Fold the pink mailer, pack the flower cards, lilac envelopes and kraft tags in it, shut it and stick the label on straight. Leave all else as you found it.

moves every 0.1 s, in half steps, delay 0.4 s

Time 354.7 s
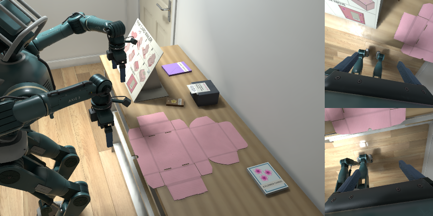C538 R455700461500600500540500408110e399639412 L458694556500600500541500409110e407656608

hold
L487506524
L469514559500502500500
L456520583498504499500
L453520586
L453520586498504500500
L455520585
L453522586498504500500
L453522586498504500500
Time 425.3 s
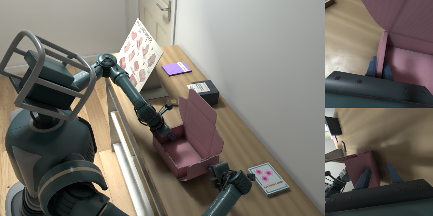C538 R553731447480572566535568436055e516706355 L520742508551582527547500412015e446678549

R473504554502500501500
R478506546492500497496
R485506529481500492500
R494508513473500486496
R498510506468500483500
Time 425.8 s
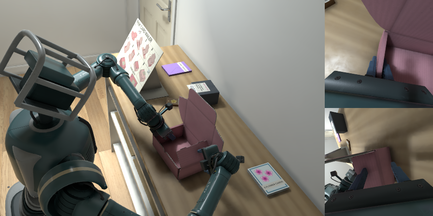C538 R546727461480571568534570437068e518706362 L520742508551582527547500412014e446678549

R499510504468498483500
R499510504468500483500
R501514503468500483495
R502516501468500483500
R503520499470500484491
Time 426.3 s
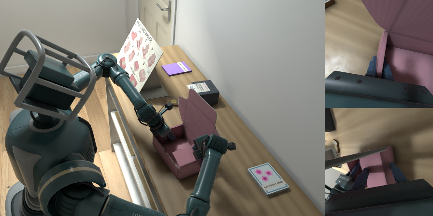C538 R543728465490587549542548423061e522700371 L520742508551582527547500412014e446678549

R504528498470500484500
R505536493471500485482
R508538488475500487500
R509534487480500491500
R506524492489500495500
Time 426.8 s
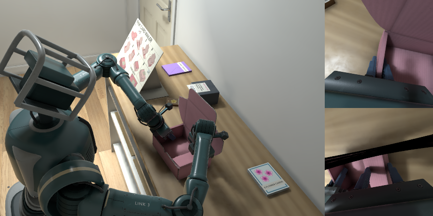C538 R544733465505597522547517414047e524694381 L520742508551582527547500412014e446678549

hold
hold
R505506496510502478495
R506506495521502456500
R508504491526500448494
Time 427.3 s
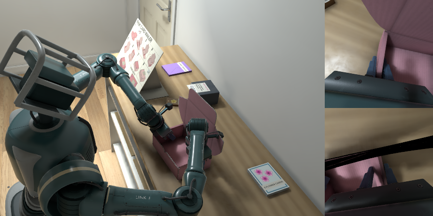C538 R545738463513599508548501412031e524693385 L520742508551582527547500412014e446678549

R510504490525500449494
R510508490517502465500
R511512488507502483494
R511512491502500494500
R510510492498500499494
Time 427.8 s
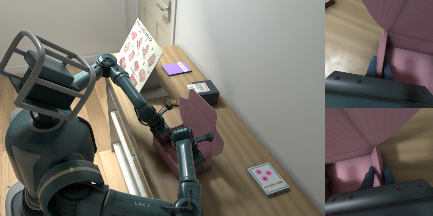C538 R545738463545586525548500412023e523696374 L521742507551582527547500412014e446678549

R509508494497502501500
R508508496497502501494
hold
R508506496
R508508496
